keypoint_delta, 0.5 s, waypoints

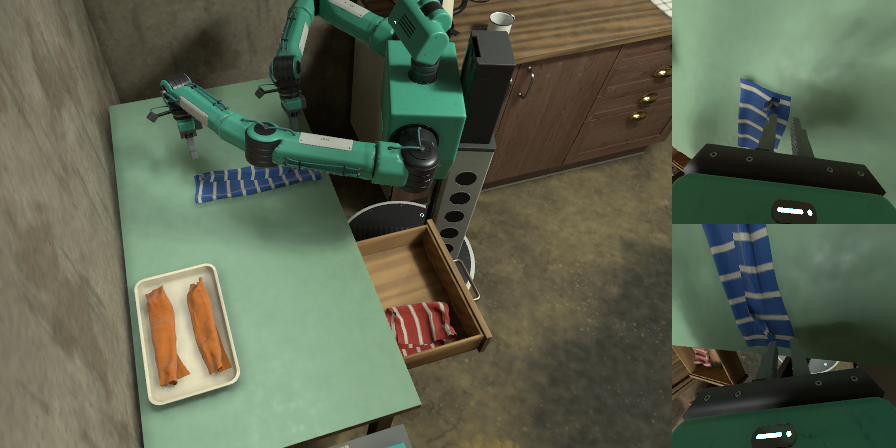R -103 1260 1306, 12 92 -38, -27 40 88, 19. L -412 1261 1209, 13 92 -38, -27 40 88, 20. Base. Camera 2139, 2 80 60, 100 -2 0

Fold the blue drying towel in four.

R500500498 L502500498500500500500500500 B500500499
